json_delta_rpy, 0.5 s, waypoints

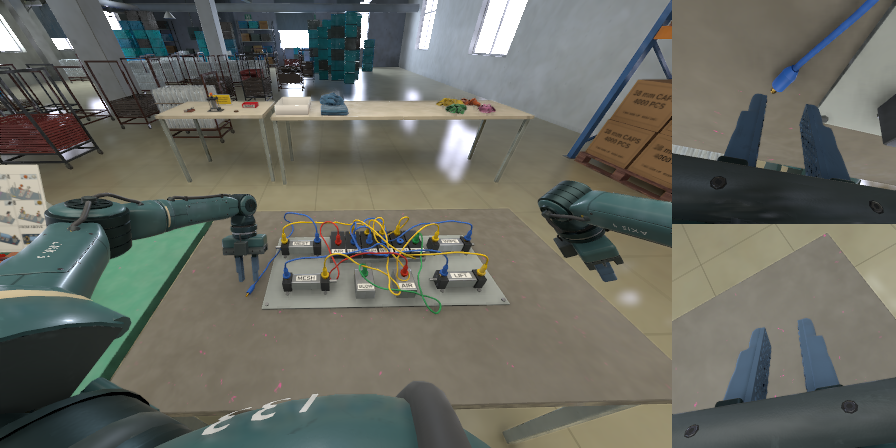R 596 -414 203, 2 -71 -70, -100 -3 1, 24. L 414 403 54, -45 -18 -87, 38 -93 0, 29. Base. Head 19 39. Camera 110 28 585, 73 26 -63, 33 -94 0

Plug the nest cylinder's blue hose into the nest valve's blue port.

{"right": {"position": {"x": 0.1, "y": -0.2, "z": -0.1}, "rotation": {"roll": -0.1, "pitch": 0.0, "yaw": 0.0}}, "left": {"position": {"x": -1.3, "y": -1.9, "z": -30.7}, "rotation": {"roll": -4.3, "pitch": 11.0, "yaw": -0.4}}, "base": {"forward": 0.2, "left": 0.0, "turn_left": 0.0}}
